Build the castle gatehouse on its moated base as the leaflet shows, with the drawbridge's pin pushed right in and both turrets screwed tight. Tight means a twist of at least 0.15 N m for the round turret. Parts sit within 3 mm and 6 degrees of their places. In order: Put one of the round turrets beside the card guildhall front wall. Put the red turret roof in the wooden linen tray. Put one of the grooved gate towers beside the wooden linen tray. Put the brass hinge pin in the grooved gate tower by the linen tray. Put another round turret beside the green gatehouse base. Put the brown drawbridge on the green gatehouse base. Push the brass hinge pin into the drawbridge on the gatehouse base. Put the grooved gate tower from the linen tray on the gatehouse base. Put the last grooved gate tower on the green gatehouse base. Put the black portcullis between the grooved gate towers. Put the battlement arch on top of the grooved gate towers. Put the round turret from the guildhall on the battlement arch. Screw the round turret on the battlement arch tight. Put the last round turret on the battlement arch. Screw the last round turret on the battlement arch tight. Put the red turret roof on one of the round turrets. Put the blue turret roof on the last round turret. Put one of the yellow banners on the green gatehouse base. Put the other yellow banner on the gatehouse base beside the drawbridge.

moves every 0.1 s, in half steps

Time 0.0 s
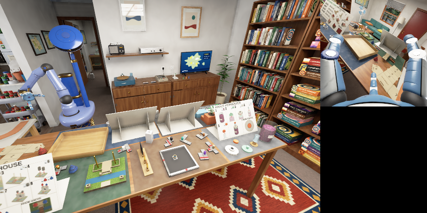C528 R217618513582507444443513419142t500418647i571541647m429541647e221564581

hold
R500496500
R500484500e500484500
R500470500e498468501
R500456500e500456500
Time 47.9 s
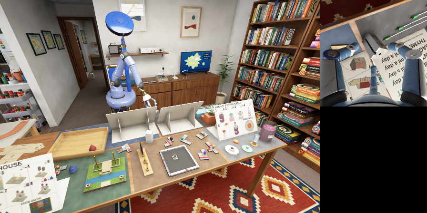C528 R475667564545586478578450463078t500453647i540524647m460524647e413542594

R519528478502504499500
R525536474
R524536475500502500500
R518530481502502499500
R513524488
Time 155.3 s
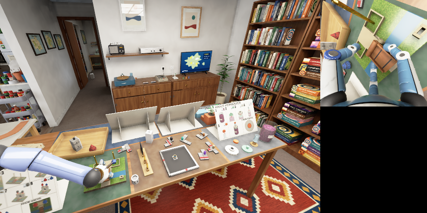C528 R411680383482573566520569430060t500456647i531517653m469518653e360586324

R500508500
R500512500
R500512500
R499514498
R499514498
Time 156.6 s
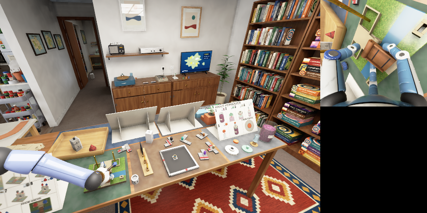C528 R411686383481573566520568430059t500456647i531515653m469515653e361589325

R498498501
R498494501
R498494501493500498500
R500494503487500492500
R498492504483500490500
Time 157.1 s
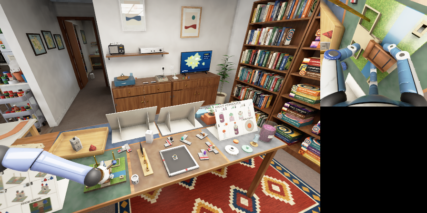C528 R411685383484577561522563426060t500456647i531517653m469517653e359588326

R500492503481500492500
R500494503481500492500
R498494504483500490500e469500519
R498494501483502490500
R500494503484502492500
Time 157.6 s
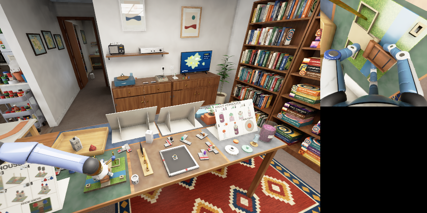C528 R410684383490587548525549417060t500456647i531517653m469518653e352587330

R500496503489500496500
hold
hold
hold
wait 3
R497498500500502500500
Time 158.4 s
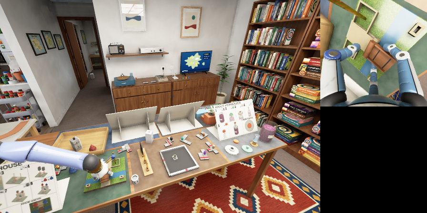C528 R411683383491589545526546415060t500456647i531517653m469518653e350587331

R497498500501502502500
R498500501500502503500
R501500502498502504500
R500500500500502503500
hold
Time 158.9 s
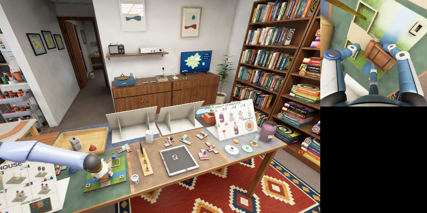C528 R410683383490589545523546414060t500456647i531517653m469518653e350587331

R500504500501500502500
R501508502501500504500
R503510500502500506500
R502510499502500506500
R502510499499500506500
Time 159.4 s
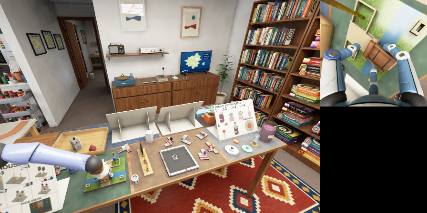C528 R410685383487588546522548415060t500456647i531517653m469518653e353589330

R501510502498500504500
R501510502
R500510500
hold
Ri493501499
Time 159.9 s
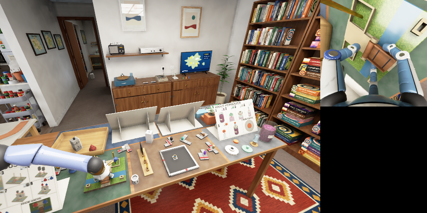C528 R411687384485588545521548415060t500456647i531516652m469518653e354591330

Ri495502500
hold
Ri496502500
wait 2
Ri497502500
hold
Rm508498499
hold
R501506502
Ri498502500
hold
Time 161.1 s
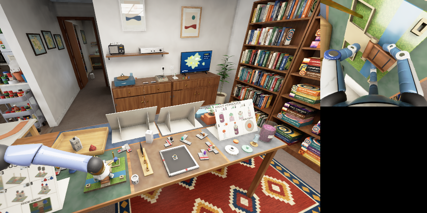C528 R411687384485588545521548415060t500456647i531516652m469517653e354591330

R498502501i499503500
hold
R498500501
Ri498501500
Ri497501500m507499499
R500502500
R500504500
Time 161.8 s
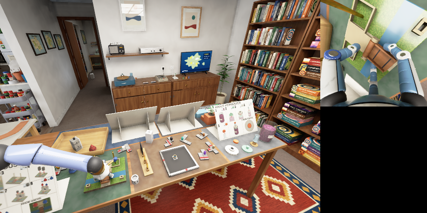C528 R410687384485588545521548415060t500456647i532517652m470517653e354591330

R500506500m507500499
R500508500i497501500
Ri498502500
R498508501
Ri499503500m506500499
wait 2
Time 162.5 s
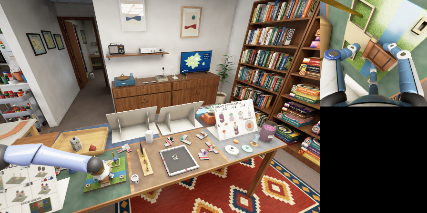C528 R410687383485588545521548415060t500456647i533515652m470517653e354591330

Rm505501499
hold
Ri499503501
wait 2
R498502501i500503501
R498498501i501503501
R501496502
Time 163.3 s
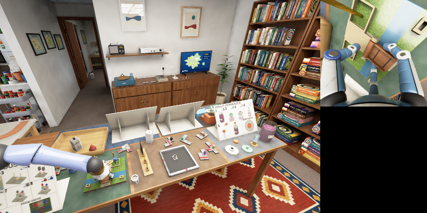C528 R410687384485588545521548415061t500456647i533516653m470518653e354590330

R501494502i499502500m505499500
R500494500i497500499
Ri496499499m505499500
Ri497500500
Ri498500500
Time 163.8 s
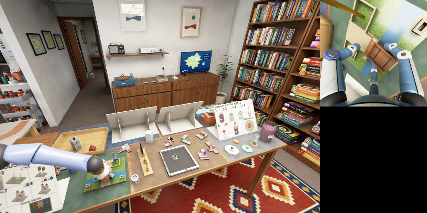C528 R410686384485588545521548415061t500456647i534517653m471519653e354590330

Ri498501500m506500500
hold
hold
hold
hold
hold
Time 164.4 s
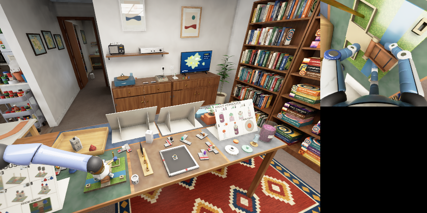C528 R410686384485588545521548415062t500456647i535518653m472520654e354590330

R500502497505502504500
R499504496511504504500
R499506496514504505500
R499506498515502506500
R500508497515500506500
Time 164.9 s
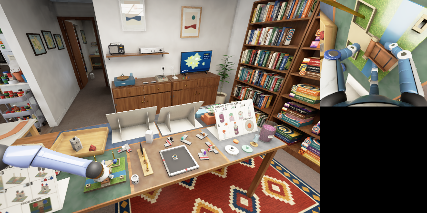C528 R410686383483583553517556419062t500456647i536517653m473520654e357589328

R500510497515500506500m505500500
R498510501512500506500i498502500
R497510502508500504500
R498510504m504501499
Rm503501500
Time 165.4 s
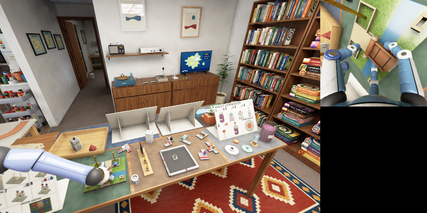C528 R410686382481578560515563424061t500456647i536516652m473519654e360589326

R498510507501500502500i498503501
hold
hold
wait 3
R496506505e496508505
R496502505
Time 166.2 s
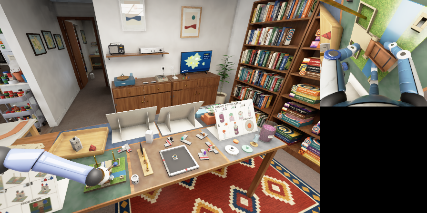C528 R410686382481578560515563424061t500456647i536516653m473519654e360589326

hold
hold
Rm504499499
hold
Rm505499499
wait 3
Ri497502500m505500499
hold
hold
R499504506
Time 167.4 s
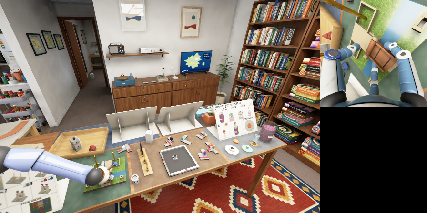C528 R410686382481577560515563424062t500456647i536517653m473520654e359589326

R498504507
Rm505499499
hold
hold
Ri499501500m502499500
Ri500500501m500500501
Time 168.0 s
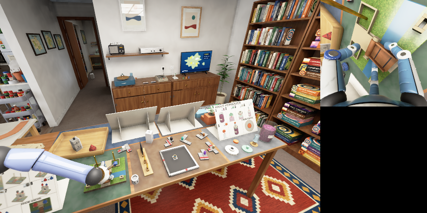C528 R410686383481577560515563424062t500456647i536516653m473520654e359589326

Rt500499500i501501500m499501500
Rt500498500i502501499m499502499
Rt500497500i503502499m498502499
Rt500496500i503503499m497503499
Rt500492500i504505497m495502496
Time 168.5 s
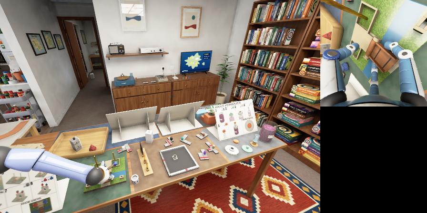C528 R410686383480577560515563424065t500453647i537516652m472520653e359590327

Rt500489500i506508494m491502493
Rt500492500i505509493m490502492
Rt500498500i503508494m492502496
Rt500502500i500505496m497501499
Rt500504500i498502498m500500501
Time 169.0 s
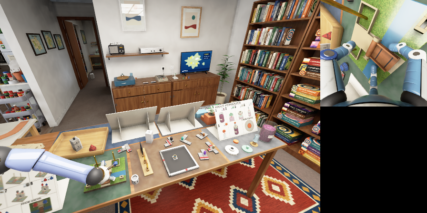C528 R410686383480577560515563424081t500446647i540525643m462522646e360590327

Rt500505500i497499501m501499501
Rt500505500i497497503
R500490500t500505500i498496503m501499500
R500474500t500504500i498497502
R500462500t500504500
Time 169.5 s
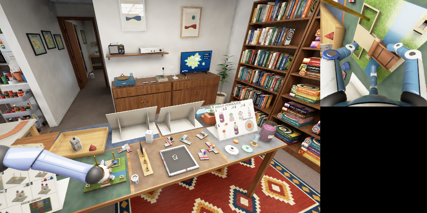C528 R410683383480577560515563424072t500453647i537522646m463521647e359588326

R500458500t500505500
R500466500t500505500
hold
R498496501
hold
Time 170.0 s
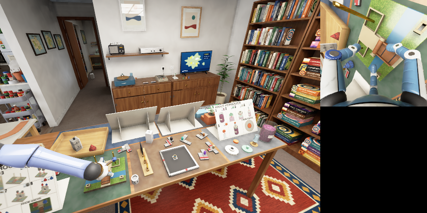C528 R410678383480577560515563424068t500458647i536521646m464521647e358584325

hold
hold
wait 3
R502456499
R502414499
R499390498e474442485
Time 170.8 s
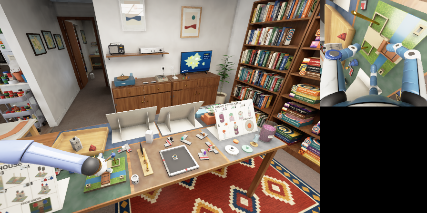C528 R410666383480577561515563424068t500458647i536521646m464521647e356579324

R500398500e475452486
R500434503
hold
hold
R500500500
hold
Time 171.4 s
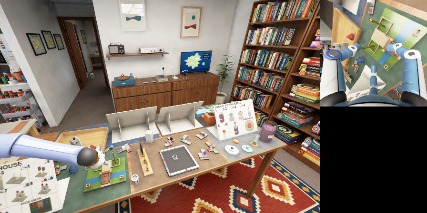C528 R410655383480577560515563424068t500458647i536521646m464521647e353572322

B500497500
B501491501
B501484503
B501478504
B501473504
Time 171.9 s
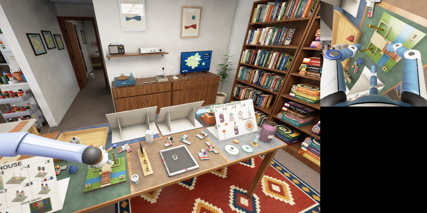C528 R415655385480577560516563424068t500458647i536521646m464521647e358572324

B502467505
B503461506
B503456506
B503452507
B503448508
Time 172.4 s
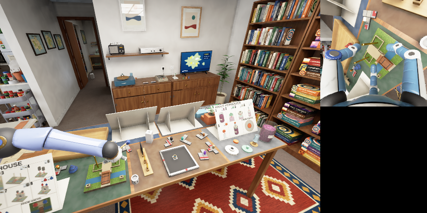C528 R432655393478577560517563424068t500458647i536521646m464521647e376572330

B504446508
B504444508
B504442509
B504442509
B504442508
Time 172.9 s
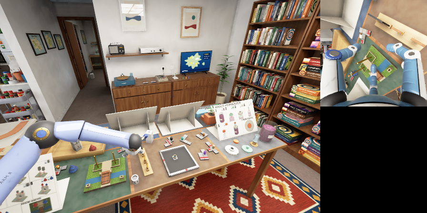C528 R455655404476577559519563425068t500458647i536521646m464521647e402572340

B504443508
B503445508
B503446507
B503449507
B503454507
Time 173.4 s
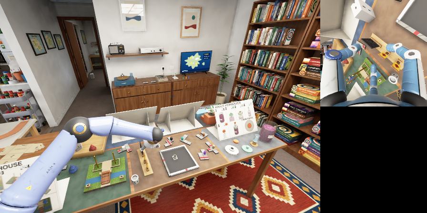C528 R478655416475577558521563425068t500458647i536521646m464521647e429575351

B503461507
B503465505
B502470504
B501476504
B501483503
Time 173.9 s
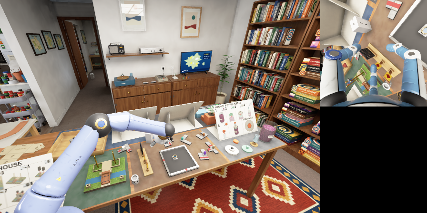C528 R492655423474577558523563426068t500458647i536521646m464521647e444575358

B501489502
hold
hold
hold
hold
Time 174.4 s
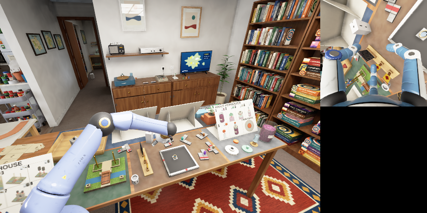C528 R493655424474577558523563426068t500458647i536521646m464521647e446575359

hold
R482500506502488493500t500494500i505503500m495503500
R456496508508472487500t500491500i508504500m492504500
R424492512513456478500m493504500
R404490515517446470500
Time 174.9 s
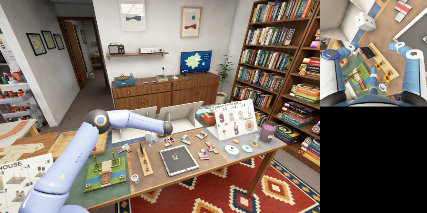C528 R484653425471577557541564435082t500451647i542524646m458524647e441571358

R395492517520440467500i502501500
R399496516520438467500e430446480
R400500518520436467500e433454481
R399502519521438469500e438454477
R398504517524438469500e441456475
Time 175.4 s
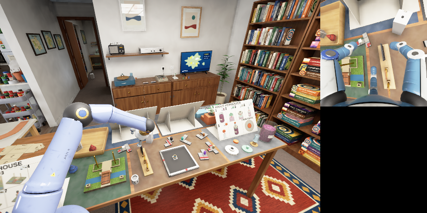C528 R456652428464576554583552483085t500449647i544525646m456525647e426563356

R396504516524438469500
R395504517525438471500
R398502517527440470500
R398502517528440471500
R395504517528440471500
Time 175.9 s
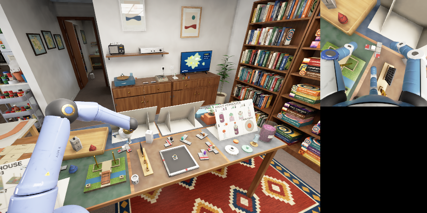C528 R428652431456574551588523541085t500449647i544525646m456525647e416557354

R395504517531440471500e451474475
R395504517532442473500e449476476
R398504517532442473500
R396502518534442472500
R395502517535442473500
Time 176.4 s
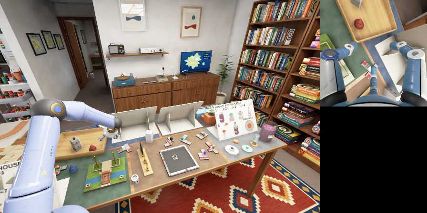C528 R400652434449572548556485582085t500449647i544525646m456525647e406556352

R394504515536442475500
R395504517538442474500
R396504518538444474500
R395504517539444475500e452498483
R396506516540444477500e452502486
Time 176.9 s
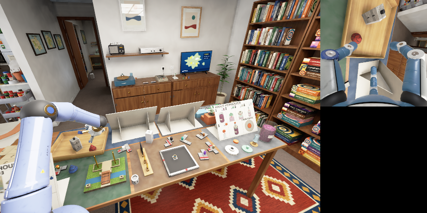C528 R372652437443569544502448585085t500449647i544525646m456525647e397558352

R398510517542444479500
R399514516543446477500
R398526517543446477500
R399534516542448479500
R418532514535458483500
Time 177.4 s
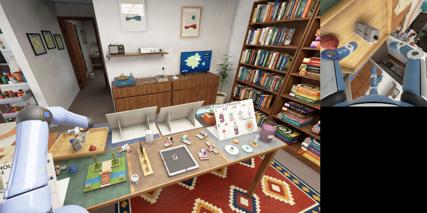C528 R344656440436566539454426549085t500449647i544525646m456525647e387565355

R443524511527470490500
R470514507516484495500
hold
R501504504
hold
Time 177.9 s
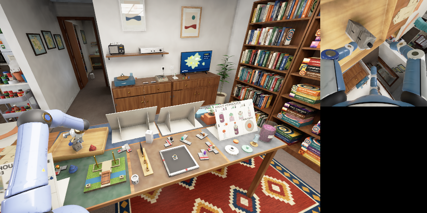C528 R336659440434564539444423532085t500449647i544525646m456525647e385569356

hold
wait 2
R502504506
R503506508
R503506508
hold
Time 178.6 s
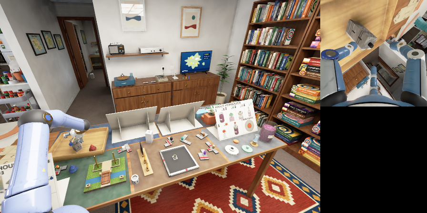C528 R337660441434564539445423532085t500449647i544525646m456525647e385569356

hold
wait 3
R491516512498498501500
R483532518e477518502
R480538520
R482534516501500502500
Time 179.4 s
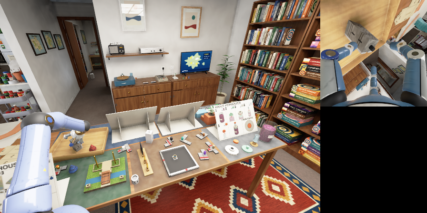C528 R334664443433564538444423532085t500449647i544525646m456525647e383574359

R487526512
R493520510
R494514509
R498514507
R499510506
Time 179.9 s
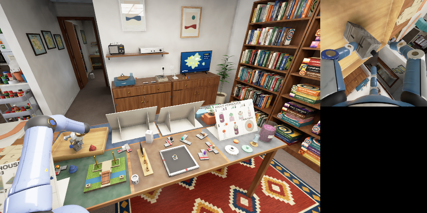C528 R332669445433564538445423532085t500449647i544525646m456525647e382579361

hold
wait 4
R501504504
R501506504
hold
hold
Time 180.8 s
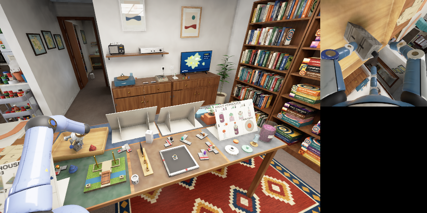C528 R331669445433564538445423532085t500449647i544525646m456525647e382579361

hold
Ri494497501m506496501
Ri497498502m503498502
Ri497498502m503498502
Ri497498502m503498502
hold
Ri496498502m503498502
Ri496498502m504498502
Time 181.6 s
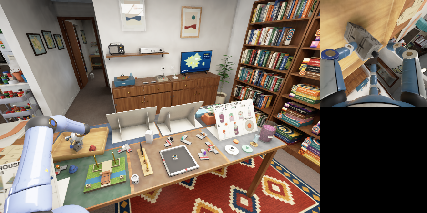C528 R331669445433564538445423532076t500449647i538522650m462522650e382579361

hold
Ri496498501m504498501
Ri495497501m505497501
Ri494497500m506497500
Ri494497500m506497500
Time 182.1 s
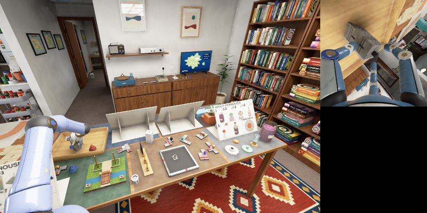C528 R331669445433564538445423532066t500449647i531518651m469518651e382579361

Ri494496500m507496500
Ri494496500m506496500
Ri494496499m507496499
Ri493496499m507496499
Ri493496499m507496499
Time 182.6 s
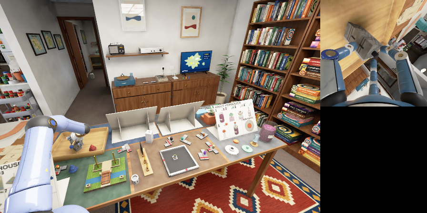C528 R331669445433564538445423532052t500449647i523513651m478513651e382579361

Ri494497499m507496499
Ri494497499m507496499
Ri494497498m507496498
Ri494496499m507496498
Ri494496498m507496497
